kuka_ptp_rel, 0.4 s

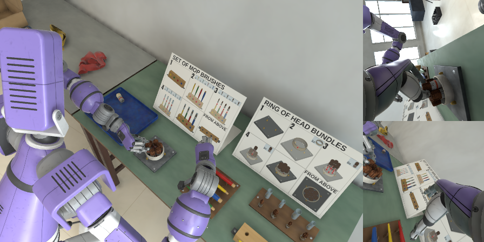R joints 32 54 22 119 84 -64 -37, 497 -314 171, 46 10 -88, 59 71 39, 96, tips 15 -12 123, 21 106 124, 4 106 125, -13 107 122. L joints 112 44 -109 129 22 -14 -20, 413 -65 80, 68 -51 -52, 60 80 0, 9, tips 16 -30 124, 16 -63 125, 7 -45 63, -10 -43 56. Torso joints 349. Base. Camera 37 -623 1062, 46 43 -78, 69 -72 0

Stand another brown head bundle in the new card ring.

L: PTP_REL {A1 -0.36, A2 -0.09, A3 0.04, A4 -0.29, A5 -0.22, A6 0.12, A7 -0.08}
L: GRIP(0.0)
L: SET_thumb({thumb_x -0.9, thumb_y 5.6, thumb_z 1.5})
L: SET_index({index_x -1.2, index_y -5.4, index_z 1.7})
